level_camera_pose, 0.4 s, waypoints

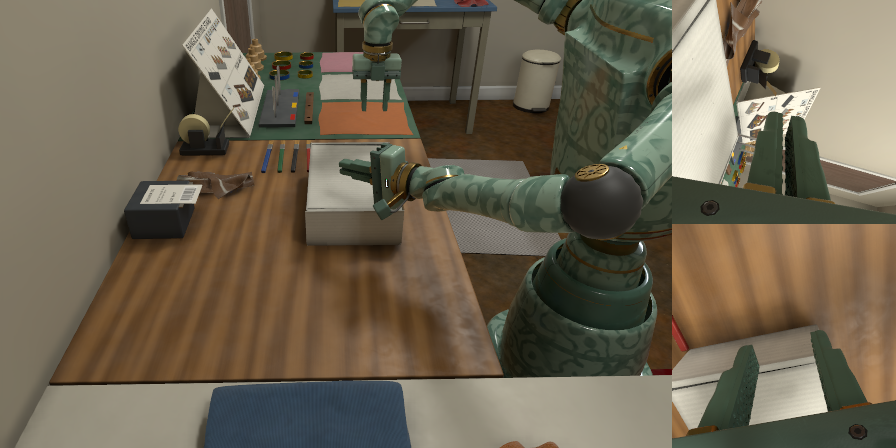R 93 487 1217, -1 100 0, 100 1 2, 40. L 19 486 898, -80 11 59, -10 -99 5, 5. Base. Camera 648, 0 57 82, 100 0 0
R523622554499600500600501502040 L505622475420511559490401505005 B500500500

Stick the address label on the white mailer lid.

L504622473419512557491401507007
